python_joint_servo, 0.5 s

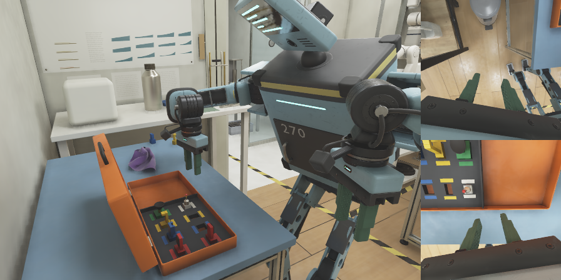R joints 103 48 -74 122 84 -99 69, 428 -199 914, 0 0 -100, 5 -100 0, 39. L joints 129 65 -88 121 100 -97 27, 421 302 998, 0 0 -100, -50 -87 0, 44. Torso joints 396. Base. Camera 832 462 1293, -55 -76 -34, -80 59 -3
right.servo_j([1.802, 0.832, -1.290, 2.122, 1.472, -1.735, 1.211])
right.gripper.move(0.039)
left.servo_j([2.249, 1.134, -1.545, 2.116, 1.747, -1.700, 0.471])
left.gripper.move(0.044)
torso.move(0.396)
base.move(0.000, 0.000, 0.000)

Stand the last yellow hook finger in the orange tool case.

right.servo_j([1.720, 1.231, -1.228, 2.287, 1.500, -1.669, 0.906])
